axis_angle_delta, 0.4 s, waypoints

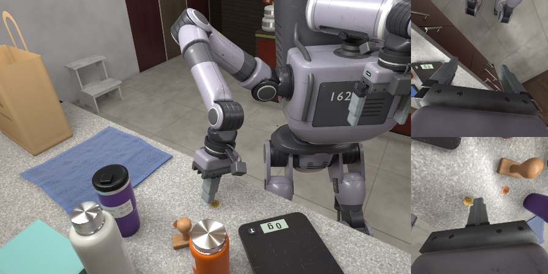R 406 -439 41, 19 -23 -95, 55 -78 30, 0. L 338 -51 199, 0 0 -100, 0 100 0, 94. Camera 868 -416 537, -82 -4 -57, 0 100 -6

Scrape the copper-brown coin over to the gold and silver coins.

right position: 4.1 -5.9 0.0; rotation: -0.80 -0.59 0.13 16.1; gripper: 0.0
left position: 0.0 0.0 0.0
